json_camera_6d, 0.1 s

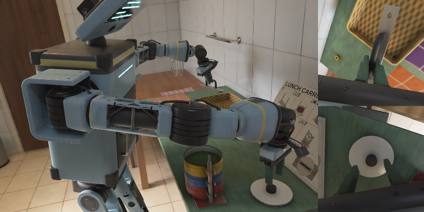R 374 226 828, 10 93 36, -76 31 -57, 55. L 319 -153 1598, 38 79 49, -77 56 -30, 11. Base. Camera 1482, -11 -93 -36
{"right": {"position": [0.374, 0.226, 0.828], "rotation": [0.637, 0.220, -0.738, -0.764, 0.308, -0.567], "gripper": 0.055}, "left": {"position": [0.319, -0.153, 1.598], "rotation": [0.511, 0.260, -0.819, -0.772, 0.558, -0.304], "gripper": 0.011}, "base": [0.000, 0.000, 0.000]}

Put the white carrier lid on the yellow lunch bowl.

{"right": {"position": [0.373, 0.238, 0.837], "rotation": [0.638, 0.220, -0.738, -0.764, 0.308, -0.567], "gripper": 0.055}, "left": {"position": [0.319, -0.153, 1.598], "rotation": [0.512, 0.260, -0.819, -0.772, 0.559, -0.305], "gripper": 0.000}, "base": [0.000, 0.000, 0.000]}
